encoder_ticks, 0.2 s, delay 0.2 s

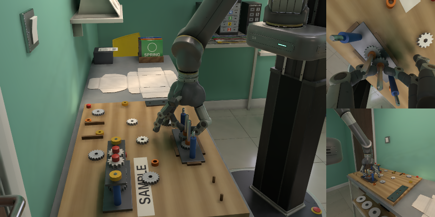R joints -38 52 -36 119 54 37 8, 508 49 61, 0 0 -100, 45 -89 0, 14, tips 0 -20 158, 30 95 176, 0 17 160, -30 95 176. Torso joints 847. Base. Camera 1016 761 555, -46 -78 -43, -86 51 0
1613,2644,1634,3398,2667,2467,2134,14,0,-20,158,30,95,176,0,17,160,-30,95,176,847,0,0,2048

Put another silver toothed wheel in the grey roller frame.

1565,2574,1566,3420,2566,2523,2184,47,0,-37,159,30,117,163,0,35,161,-30,116,163,847,0,0,2048
